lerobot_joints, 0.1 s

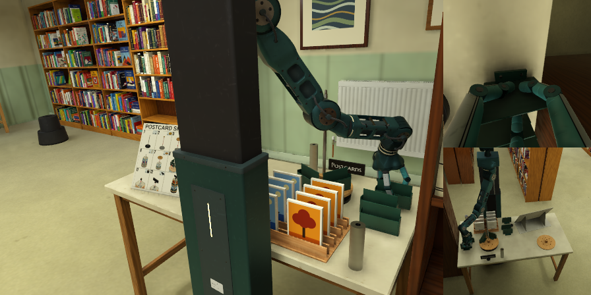R joints 43 26 54 28 -81 69, 435 -296 773, 0 -26 -96, -49 -84 23, 17, tips 0 -14 149, 11 6 150, -20 12 152. Torso joints 746. Base. Camera -695 -528 1333, 70 63 -32, 64 -76 -8
{"j1.pos": 42.7, "j2.pos": 26.4, "j3.pos": 54.0, "j4.pos": 27.8, "j5.pos": -81.5, "j6.pos": 69.3, "grip.pos": 11, "thumb_x.pos": 0.0, "thumb_y.pos": -13.8, "thumb_z.pos": 149.3, "index_x.pos": 11.2, "index_y.pos": 6.5, "index_z.pos": 150.1, "middle_x.pos": -20.3, "middle_y.pos": 11.7, "middle_z.pos": 152.3, "t1.pos": 746.1, "forward.pos": 0.0, "left.pos": 0.0, "turn_left.pos": 0.0}

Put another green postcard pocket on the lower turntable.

{"j1.pos": 42.5, "j2.pos": 24.6, "j3.pos": 64.8, "j4.pos": 27.4, "j5.pos": -88.9, "j6.pos": 73.3, "grip.pos": 1, "thumb_x.pos": 0.0, "thumb_y.pos": -5.9, "thumb_z.pos": 145.4, "index_x.pos": -3.6, "index_y.pos": -1.7, "index_z.pos": 141.0, "middle_x.pos": -0.4, "middle_y.pos": -0.2, "middle_z.pos": 141.8, "t1.pos": 746.1, "forward.pos": 0.1, "left.pos": 0.0, "turn_left.pos": 0.0}
